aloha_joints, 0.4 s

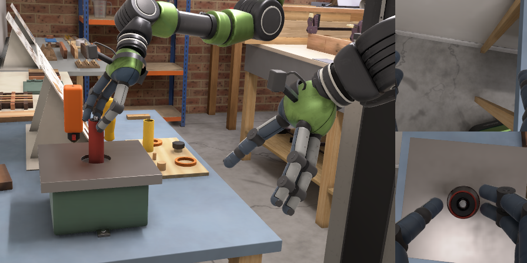R joints 1 13 85 38 -69 82, 664 -183 200, 47 -10 -88, -16 -99 2, 41, tips 0 -29 146, 12 28 147, -12 29 147. L joints 16 14 83 53 -91 48, 648 243 221, 59 -17 -79, -27 -96 1, 126, tips 0 75 145, 12 -74 147, -12 -74 147. Torso joints 806. Base. Camera 1111 682 466, -60 -75 -28, -78 62 5
[0.275, 0.240, 1.457, 0.919, -1.583, 0.846, 1.00, 0.000, 0.075, 0.145, 0.012, -0.074, 0.147, -0.012, -0.074, 0.147, 0.023, 0.226, 1.476, 0.659, -1.203, 1.438, 0.32, 0.000, -0.029, 0.146, 0.012, 0.028, 0.147, -0.012, 0.029, 0.147, 0.806, 0.000, 0.000, 0.000]

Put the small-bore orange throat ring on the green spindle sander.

[0.274, 0.239, 1.457, 0.919, -1.583, 0.846, 1.00, 0.000, 0.075, 0.145, 0.012, -0.074, 0.147, -0.012, -0.074, 0.147, 0.048, 0.210, 1.696, 0.620, -1.356, 1.611, 0.65, 0.000, -0.050, 0.146, 0.012, 0.049, 0.147, -0.012, 0.049, 0.147, 0.806, 0.000, 0.000, 0.000]
